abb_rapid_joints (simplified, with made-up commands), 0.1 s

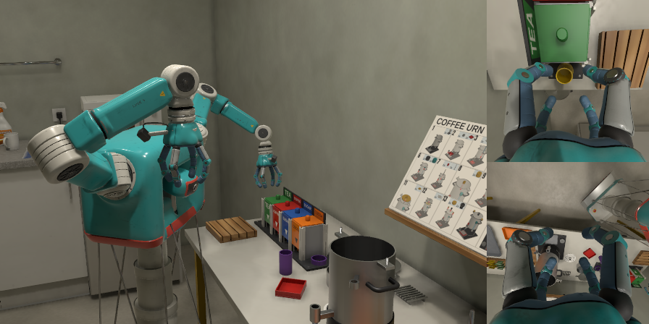R joints 110 99 -69 111 125 -114 -45, 311 -393 478, 0 0 -100, 0 100 0, 60, tips 0 -37 123, 36 0 123, 0 36 123, -36 0 123. L joints 68 126 -100 114 -63 51 -110, 249 572 179, 14 -17 -98, -15 -98 15, 62, tips 0 38 123, 37 0 123, 0 -38 123, -38 0 123. Torso joints 454. Base. Camera 770 -1399 784, -30 92 -24, 95 30 -2
T_ROB_R: MoveAbsJ [110.3,98.7,-69.0,111.2,124.7,-114.0,-45.5], v10, fine, tool0;
T_ROB_R: g_MoveTo 59.8;
T_ROB_R: Set_thumb [0.0,-37.0,123.3];
T_ROB_R: Set_index [36.2,0.0,123.0];
T_ROB_R: Set_middle [0.0,36.2,123.0];
T_ROB_R: Set_ring [-36.2,0.0,123.0];
T_ROB_L: MoveAbsJ [68.1,126.0,-100.1,114.0,-62.7,51.0,-110.1], v10, fine, tool0;
T_ROB_L: g_MoveTo 61.9;
T_ROB_L: Set_thumb [0.0,37.7,123.1];
T_ROB_L: Set_index [37.4,0.0,122.9];
T_ROB_L: Set_middle [0.0,-37.7,122.9];
T_ROB_L: Set_ring [-37.6,0.0,123.4];
Set_torso [453.8];
Set_base [0.0,0.0,0.0];

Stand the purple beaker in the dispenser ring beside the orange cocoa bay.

T_ROB_R: g_MoveTo 59.5;
T_ROB_R: Set_thumb [0.0,-36.7,123.6];
T_ROB_R: Set_index [36.5,0.0,123.1];
T_ROB_R: Set_middle [0.0,36.5,123.1];
T_ROB_R: Set_ring [-36.5,0.0,123.1];
T_ROB_L: MoveAbsJ [67.1,124.1,-89.5,122.8,-72.8,57.8,-90.3], v500, fine, tool0;
T_ROB_L: g_MoveTo 62.2;
T_ROB_L: Set_thumb [0.0,37.8,123.0];
T_ROB_L: Set_index [37.6,0.0,122.9];
T_ROB_L: Set_middle [0.0,-37.9,122.9];
T_ROB_L: Set_ring [-38.1,0.0,123.4];
